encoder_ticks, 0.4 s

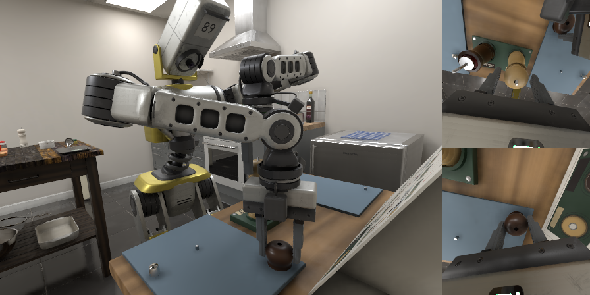R joints 93 13 -106 61 -80 78 -75, 551 -78 32, 0 0 -100, 85 52 0, 45. L joints 108 15 -101 93 -72 84 82, 418 6 140, -1 0 -100, 11 -99 0, 62. Torso joints 384. Base. Camera 792 -356 284, -81 56 -19, 58 81 -5
3103,2197,846,2748,1134,2938,1199,45,3278,2216,903,3106,1225,3000,2981,62,384,0,0,2048

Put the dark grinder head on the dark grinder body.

3129,2199,859,2763,1144,2964,1199,40,3314,2231,932,3099,1260,3043,2974,30,384,0,0,2048
